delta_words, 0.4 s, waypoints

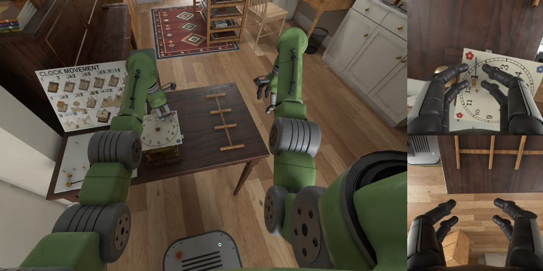R 270 538 536, 0 100 0, -22 0 98, 70, tips 19 -43 147, 18 43 147, -18 43 147, -18 -43 147. L -172 601 535, 16 99 7, 37 0 -93, 23, tips 19 20 146, 18 -20 146, -18 -20 147, -18 20 147. Base. Camera 752, 0 82 57, 100 0 0

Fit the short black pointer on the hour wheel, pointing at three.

R right 0 close 1t500500500i500501500m500500500r500500500 L left 3 down 1 near 1 tipaway 0 open 1i500500500m500500500r500499499
